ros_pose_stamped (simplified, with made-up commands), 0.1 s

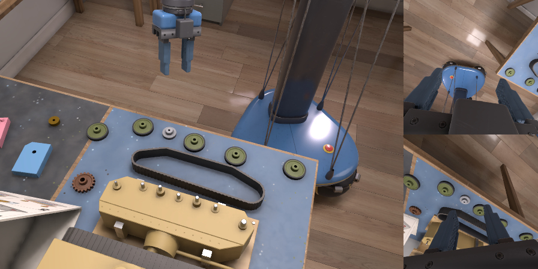R 337 -502 139, 36 -5 -93, -41 89 -20, 43. L 638 0 324, 0 0 -100, 0 -100 0, 94. Base. Camera 950 -485 684, -61 5 -79, 4 100 4
right_pose: {position: {x: 0.3369, y: -0.5018, z: 0.1394}, orientation: {x: -0.224, y: 0.957, z: -0.065, w: 0.171}}
right_gripper: {position: 0.0431}
left_pose: {position: {x: 0.6384, y: -0.0004, z: 0.3242}, orientation: {x: -1.000, y: 0.000, z: 0.000, w: 0.000}}
left_gripper: {position: 0.0940}
base: {forward: 0.0000, left: 0.0000, turn_left: 0.000}

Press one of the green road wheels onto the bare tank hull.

right_pose: {position: {x: 0.3419, y: -0.5069, z: 0.1339}, orientation: {x: -0.116, y: 0.973, z: -0.032, w: 0.196}}
left_pose: {position: {x: 0.6383, y: -0.0003, z: 0.3242}, orientation: {x: -1.000, y: 0.000, z: 0.000, w: 0.000}}
